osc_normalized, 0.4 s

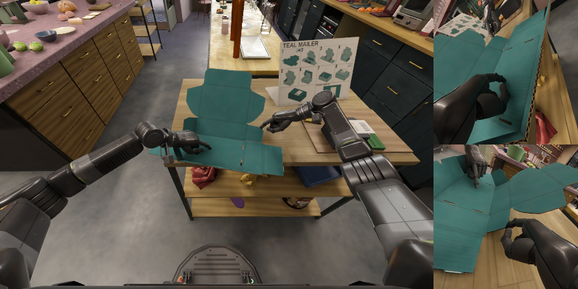R 580 -249 872, -15 23 -96, 45 88 14, 0, tips 33 78 94, 29 109 121, 5 40 64, -10 37 58, -22 37 54. L 493 94 849, 12 -10 -99, -47 87 -14, 0, tips 32 -78 95, 30 -114 120, 6 -40 64, -9 -38 59, -22 -38 55. Base. Head 0 49. Camera 83 1 1400, 64 0 -77, 0 -100 0

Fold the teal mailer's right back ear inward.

[-0.184, 0.099, 0.166, -0.023, -0.042, 0.018, 1.00, 0.000, 0.000, 0.000, 0.003, 0.006, -0.001, 0.000, 0.000, 0.000, 0.000, 0.000, 0.000, 0.000, 0.000, 0.000, -0.003, -0.003, 0.002, 0.000, 0.000, 0.000, 1.00, 0.000, 0.000, 0.000, -0.002, 0.014, 0.004, 0.000, 0.000, 0.000, 0.000, 0.000, 0.000, 0.000, 0.000, 0.000, 0.000, 0.000, 0.000, 0.000, 0.000]
